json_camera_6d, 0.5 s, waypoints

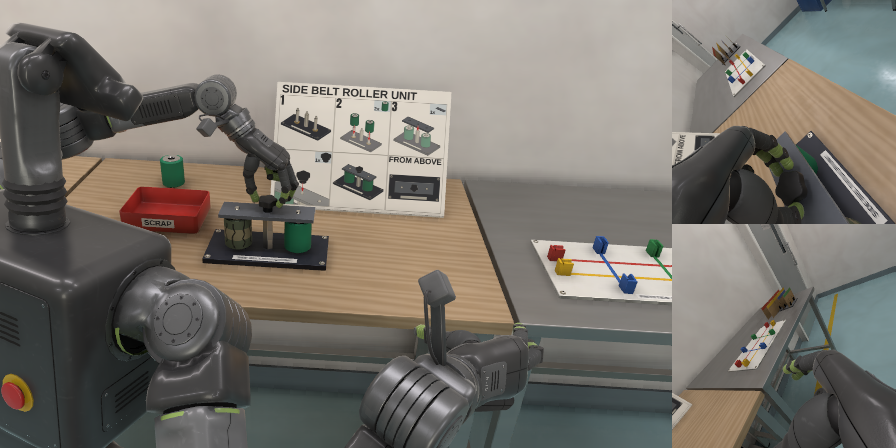R 162 132 672, -4 -8 100, 100 5 5, 96, tips 15 -12 123, 23 106 124, 6 106 125, -10 40 66, -21 39 60. L -135 -52 1126, -5 86 50, -98 -13 13, 37, tips 15 -21 124, 24 -72 125, 6 -73 126, -10 -40 65, -22 -39 59. Base. Camera 643, 5 -87 -49
{"right": {"position": [0.162, 0.132, 0.672], "rotation": [0.053, -0.995, -0.080, 0.998, 0.050, 0.046], "gripper": 0.096, "thumb": [0.015, -0.012, 0.123], "index": [0.023, 0.106, 0.124], "middle": [0.006, 0.106, 0.125], "ring": [-0.010, 0.040, 0.066], "little": [-0.021, 0.039, 0.060]}, "left": {"position": [-0.135, -0.052, 1.126], "rotation": [-0.175, 0.484, -0.857, -0.983, -0.133, 0.126], "gripper": 0.037, "thumb": [0.015, -0.021, 0.124], "index": [0.024, -0.072, 0.125], "middle": [0.006, -0.073, 0.126], "ring": [-0.010, -0.040, 0.065], "little": [-0.022, -0.039, 0.059]}, "base": [0.000, 0.000, 0.000]}

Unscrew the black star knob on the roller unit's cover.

{"right": {"position": [0.162, 0.132, 0.672], "rotation": [0.053, -0.995, -0.080, 0.998, 0.049, 0.046], "gripper": 0.096, "thumb": [0.015, -0.012, 0.123], "index": [0.023, 0.106, 0.124], "middle": [0.005, 0.106, 0.125], "ring": [-0.010, 0.040, 0.066], "little": [-0.021, 0.039, 0.060]}, "left": {"position": [-0.134, -0.050, 1.127], "rotation": [-0.899, 0.176, -0.401, -0.435, -0.463, 0.772], "gripper": 0.015, "thumb": [0.015, -0.029, 0.123], "index": [0.024, -0.067, 0.125], "middle": [0.006, -0.067, 0.125], "ring": [-0.010, -0.040, 0.065], "little": [-0.021, -0.039, 0.059]}, "base": [0.000, 0.000, 0.000]}
